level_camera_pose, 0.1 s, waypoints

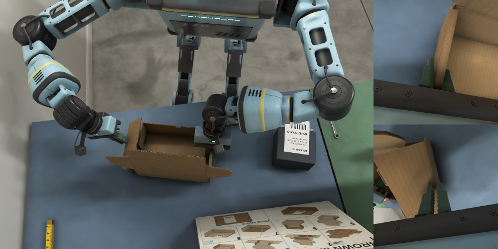R -229 1004 377, 49 87 -6, -86 50 11, 8. L 49 1074 331, -6 90 -44, -99 -1 11, 9. Base. Camera 1098, -2 92 39, 100 3 0
R443751344549587494414550511008 L512768333494590456401499511009 B500500500

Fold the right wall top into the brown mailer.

R446751344550587494414550510028 L512771333494588453401499511000 B499500500
